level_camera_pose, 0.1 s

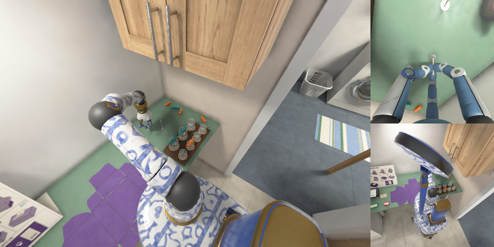R -255 730 589, 0 100 0, -82 0 57, 0, tips 0 -6 146, 8 5 146, -7 4 146. Base. Head -54 50. Camera 1592, 0 77 64, 100 0 0
R436683397500600500418500557000t500500500i500500500m500500500 B500500500 E500500

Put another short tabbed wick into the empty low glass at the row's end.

R439673397500600500419500558000t500502499i496498498m504498498
